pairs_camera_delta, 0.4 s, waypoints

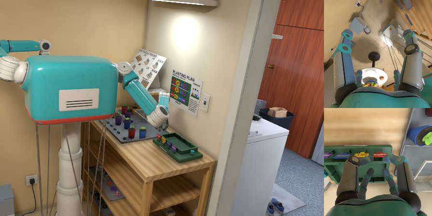R -11 133 1911, -11 92 38, 21 -35 91, 32, tips 0 -23 123, 23 0 123, 0 23 123, -23 0 123. L -728 -173 1803, -12 94 32, 84 -8 54, 126, tips 0 73 123, 73 0 123, 0 -73 123, -73 0 123. Base. Camera 872, 12 -94 -32

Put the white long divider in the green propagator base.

R: position x=-89 y=-69 z=+95 rotation rx=-1.4 ry=+0.1 rz=+0.4 grip=-1 index index_x=+1 index_y=+0 index_z=+0 middle middle_x=+0 middle_y=-1 middle_z=+0 ring ring_x=+0 ring_y=+0 ring_z=+0 | L: position x=+0 y=+0 z=+0 rotation rx=-0.1 ry=+0.0 rz=+0.0 | base forward=+0 left=+0 turn_left=+0.0
